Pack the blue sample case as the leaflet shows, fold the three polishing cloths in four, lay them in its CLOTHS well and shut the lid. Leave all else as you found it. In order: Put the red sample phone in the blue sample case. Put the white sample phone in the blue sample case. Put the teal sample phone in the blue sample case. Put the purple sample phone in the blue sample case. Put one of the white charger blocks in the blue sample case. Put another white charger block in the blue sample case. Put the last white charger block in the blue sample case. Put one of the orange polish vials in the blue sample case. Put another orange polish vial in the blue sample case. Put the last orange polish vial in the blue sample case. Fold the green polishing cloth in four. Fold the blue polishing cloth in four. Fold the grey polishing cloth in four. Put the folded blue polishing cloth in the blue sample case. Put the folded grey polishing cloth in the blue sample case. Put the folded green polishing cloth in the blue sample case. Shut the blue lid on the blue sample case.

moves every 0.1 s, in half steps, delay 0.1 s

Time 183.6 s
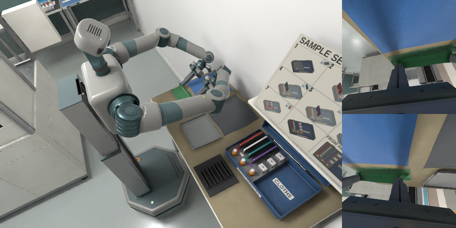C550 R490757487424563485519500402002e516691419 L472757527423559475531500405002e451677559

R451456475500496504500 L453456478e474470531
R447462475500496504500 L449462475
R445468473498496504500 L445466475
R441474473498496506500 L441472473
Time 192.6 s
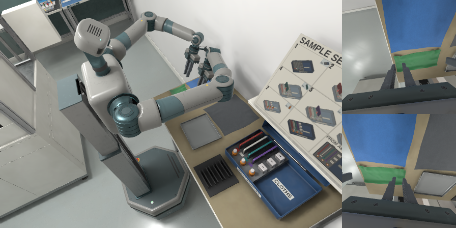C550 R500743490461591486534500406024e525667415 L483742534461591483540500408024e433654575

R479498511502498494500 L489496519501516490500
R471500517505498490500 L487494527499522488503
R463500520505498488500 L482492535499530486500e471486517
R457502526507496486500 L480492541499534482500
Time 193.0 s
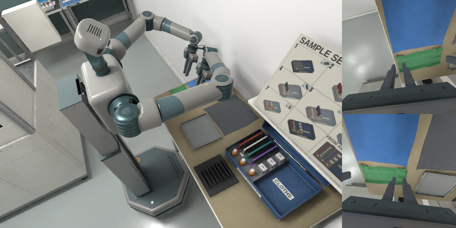C550 R498743492464592486535500406024e524666417 L481742537465592486533498406027e430654577

R455502528507496484500 L480490543501538480500
R455502528507496484503 L480490545501538480500
R455500528507496482500 L480490545501538480500
R455500528507496484500 L480492545501538480500
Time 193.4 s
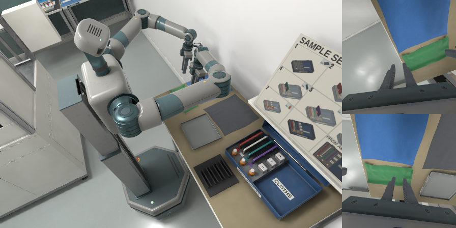C550 R490743497472595489537500407027e522665421 L478741545473596492512495401027e421651581

R454500530507496484500e480484539 L482492545499538480500
R456502530507496484500 L480490545499538480503
R458504532507496486500 L480490545501538480500
R460506532507498486500 L480490543501538480500
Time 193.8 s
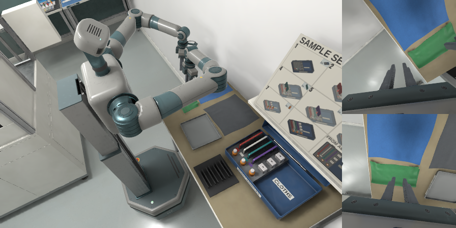C550 R483744502482598492539500408027e519662427 L475740553483599497488495401028e410650585

R460508536507498488500 L482490543501538480500
R462510536505498490500 L482490543499538480500
R464512538505498490500 L482492541499538482500
R468514540504500492500 L482496539497538486500
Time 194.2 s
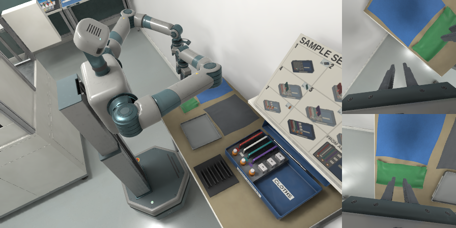C550 R476745509489599495540500409027e515662434 L472739561495600500466498406030e397650588

R468516540504500492500 L482502535495540488500
R468516540504500492500 L484506533495540490500
R468516540504500492500e460504548 L484508531494540492500
R468516542504500492500 L486508531492540492500e468504504
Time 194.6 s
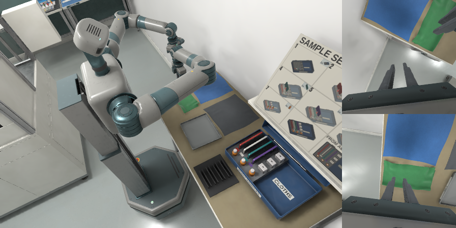C550 R471748516494600497541500409027e509663442 L469739568502600497444499417030e387652590

R468518540504500492500 L484508531492542492500e470502500
R470520537504500492500 L484506531492542492500
R477526529 L484506531494542492500
R483532521502500496500 L484506529494540494500
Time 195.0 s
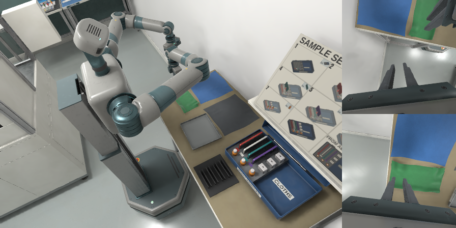C550 R465752523498600499541500409027e502664449 L466741573506599491426498433030e381652590

R491538512 L487508527494538494500
R496538504502500498500 L487506523494532494500
R498532500 L489504517494526496500
R498522498 L491500512496518496500
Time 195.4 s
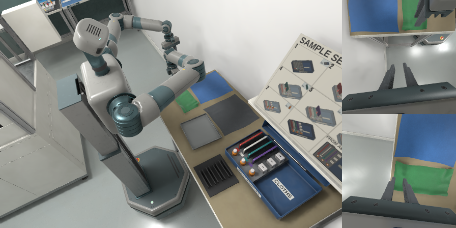C550 R463758526500600500540500409027e498668452 L464742579507599486412499452030e377653590

R498512496 L496500506498512498500
hold
hold
hold
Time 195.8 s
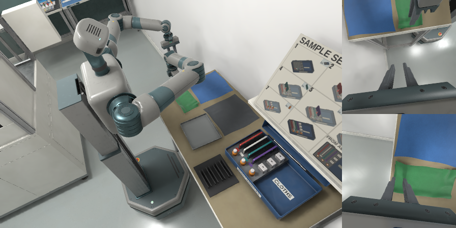C550 R463761526500600500541500409027e497670452 L463743581507598483408500460030e376654590

hold
R498498498
hold
R498498500
R500498500
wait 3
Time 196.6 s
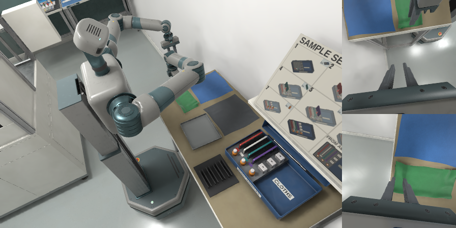C550 R463762527500600500541500409027e497670452 L463743581507598484408500460030e376654590

R498502498
R498506498
R498512498
R500516500
R500518500
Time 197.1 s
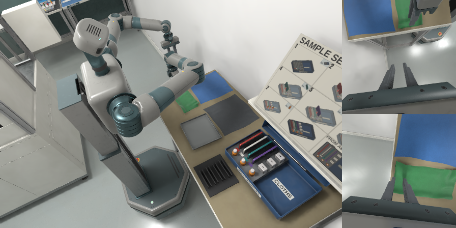C550 R463763527500600500541500409027e497671452 L463743581507598484408500460030e376654590

R500518500
R498516498
R500512498
hold
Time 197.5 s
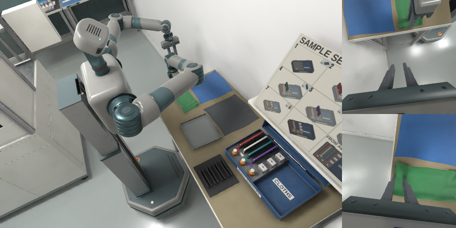C550 R463766527500600500541500409027e496673452 L463743581507598484408500460030e376654590

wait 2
R498498498
R498500498
R498504498
R498506498
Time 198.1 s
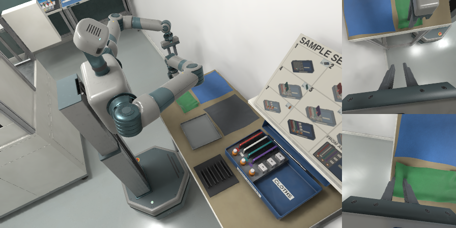C550 R463767527500600500540500409027e496674452 L463743581507598484408500460030e376654590

R498506496
hold
hold
hold
R498504498
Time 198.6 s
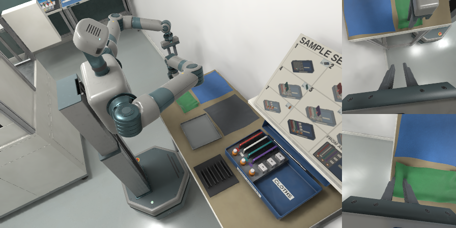C550 R463767527500600500540500409027e496674452 L463743581507598484408500460030e376654590

hold
R498504496500500500495
R500504494
R500504492500500500495
R503504490
R503504488498500500494
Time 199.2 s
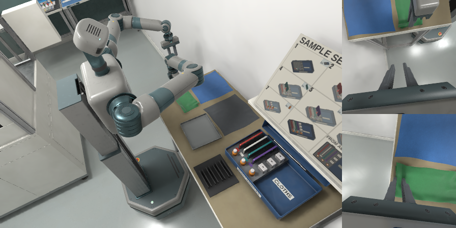C550 R463767527500600501541501409017e496674452 L463743581507598484408500460030e376654590

R505504486
R505504486498500500496
R505504486
R505504488500500500495
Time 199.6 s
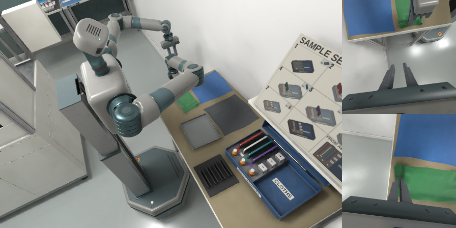C550 R463767526500600500541500409006e497674451 L463743581507598484408500460030e376654590

R503504488
R503504488
hold
hold
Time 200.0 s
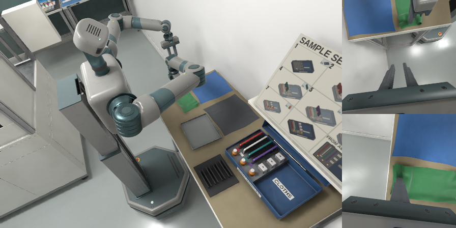C550 R464767525500600501541501409000e498674450 L463743581507598484408500460030e376654590

R502504494498500498500
hold
hold
hold
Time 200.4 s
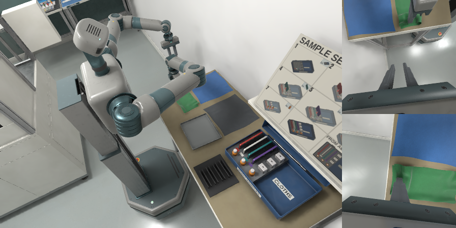C550 R464767525500600501541501409000e498674450 L463743581507598484408500460030e376654590

R502494494
R503488488
R505474484
R507462478502500500500
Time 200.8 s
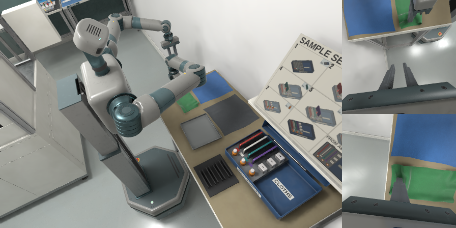C550 R465766524500600500541500409000e498674450 L463743581507598484408500460030e376654590

R510452470506500502500
R512448465510500505500
R518450457514500507500
R520456453518500509500
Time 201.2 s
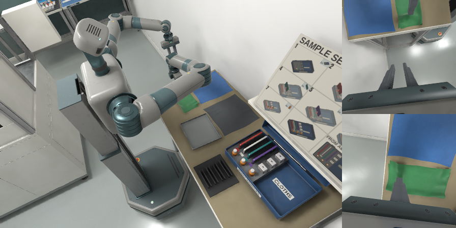C550 R467759519499600504541504409000e505670445 L463743581507598484408500460030e376654590

R521462451519500511500e564484419
R518468453521500511500
R516474453521500511500
R514480453521500511500
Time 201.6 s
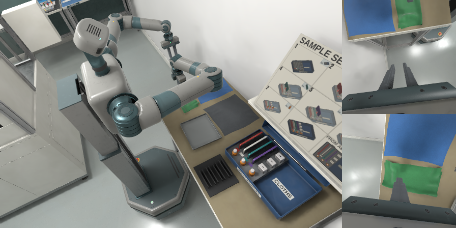C550 R470753512493598516540517410000e516666431 L463743581507598484408500460030e376654590

R514484457522500509500
R514488463520500509500
R510492470514500507500
R507494478510500505500
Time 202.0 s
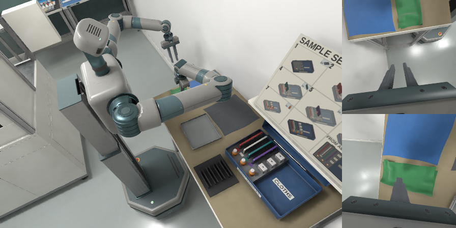C550 R473750505488595528539531413000e524668416 L463743581507598484408500460030e376654590

R503496486506500502500
hold
R500498496
hold
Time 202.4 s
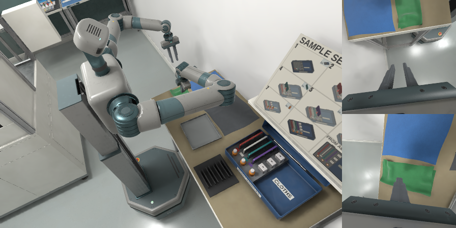C550 R474750503487594531538534414000e526670411 L463743581507598484408500460030e376654590

hold
hold
R505494486500500498500 L498498492498500498500
R513492475498502494509 L497500484494500498503
R526486457497502490500 L497504472490500495500
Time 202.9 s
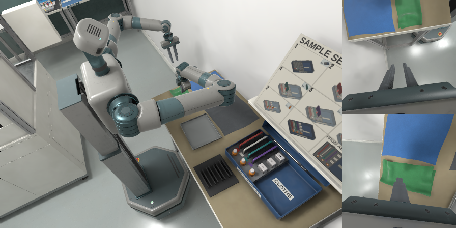C550 R474750503487594531538534414000e526669410 L463743580507598483408500460030e376654590

R537482442495504486506e516466469 L496506462484500493500
R550478424495504482500e520454455 L496510452480500491500
R557476411493504478506 L497512446477498489505
R563474405493504476500 L495512442475500489500
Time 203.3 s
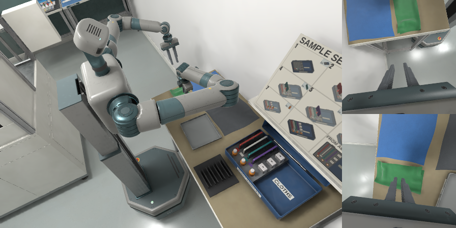C550 R480747494494595529539529413015e529664404 L463744575511596476408500460033e373655590

R563478401493502476500 L495512442473500489500
R563484401497498480500 L495512442473500489500
R563490403499492482504e515472411 L497512442473500487504
R561496401499490482500e513476403 L497510440473500487500
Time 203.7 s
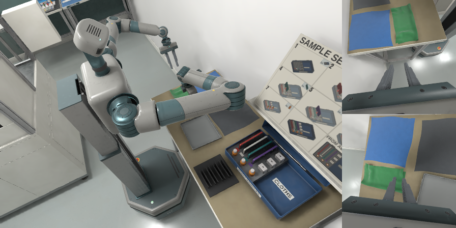C550 R491743478508596527541521411021e533658392 L462747565517591461408500460038e370658589

R561498401499488482500e509476398 L497510440473500487500
R561500401499488484500e503484394 L495510440473500489500e494516498
R561498403499488484505e502486390 L495510442473500489505e494518498
R561498403501488484500e494486386 L495510442473500489500e496518498
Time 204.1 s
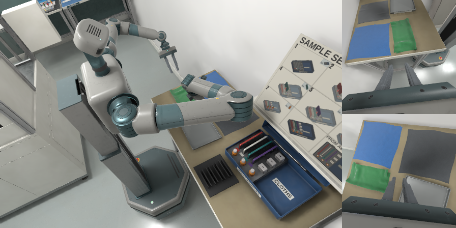C550 R502743461516595528549517415025e535654374 L462749555523582447408500460042e368660589

R561500401501488482500e488488383 L495512442475498489500e498522498
R561498403501488482500 L495510442475498489500e502520498
R559498403499488484504 L495512442473500487503
R561498401499488484500 L499516440473500487500
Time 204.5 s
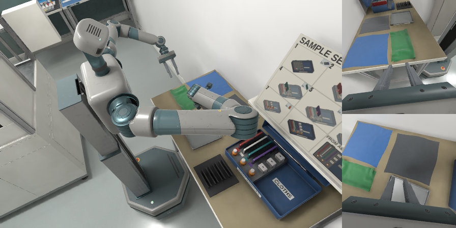C550 R513743445523593530557512419030e533652353 L461752546529571435409500459047e367663589

R561498403501488484500 L501522438473500489500
R563498401501488484500e452492379 L505526434473500489500
R561498403501488484504e448488385 L505532432475500489500
R555498411501490484500 L507536440479500489500
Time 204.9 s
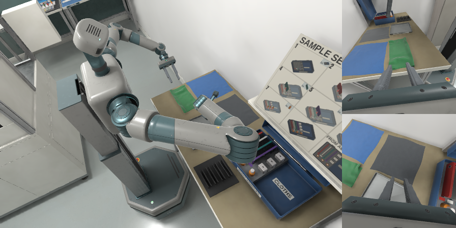C550 R524743429530590532564506423034e526650332 L461755535533557425408500460050e369669588

R548498422501492486500 L508536452484500493500
R535500440501494488500 L506532468e514544491
R526498457500494492500e468508450 L505526478e506534492
R515498475e479510471
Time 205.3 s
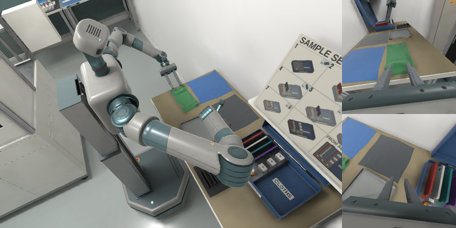C550 R533743415535587534568502427038e518650315 L463762527535547419408500460050e372677587

Re491506488 L500508494
hold
hold
hold
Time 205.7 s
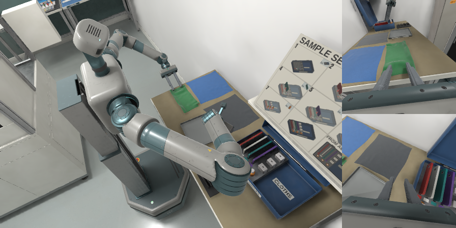C550 R535743412536587535569500428038e515651311 L463764525535547419408500460050e373680586

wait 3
L498498500
hold
hold
L498500500
L498502500
L498504500
L498506498
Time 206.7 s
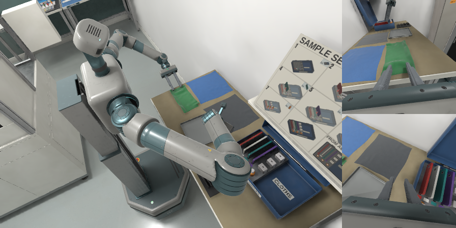C550 R535743412536587535569500428038e515651311 L463764526535547419408500460050e373680586

L498506498
L498508498
hold
hold
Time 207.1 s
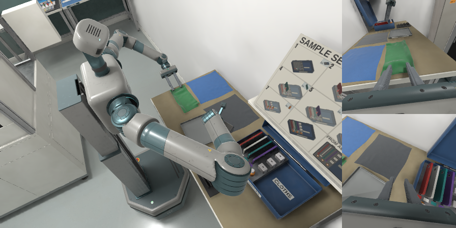C550 R535743412536586535569500428038e515651311 L463765526536546419408500460050e373680586

hold
hold
L498506498502498500493
hold
hold
